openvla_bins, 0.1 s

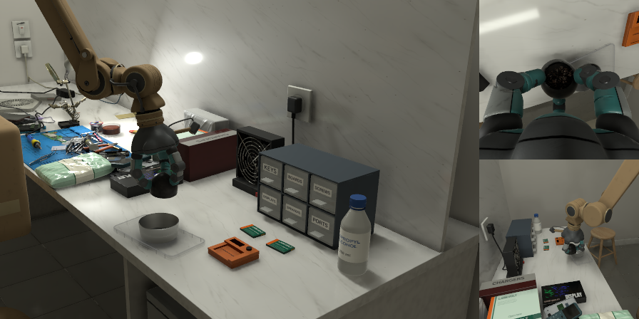R -175 40 1209, 17 97 20, -8 21 -97, 48, tips 0 -33 118, 30 17 119, -30 17 119. Camera 1279, 1 -95 -32

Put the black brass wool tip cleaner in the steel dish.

128 134 113 133 126 134 63 128 128 128 128 128 128 128 128 128
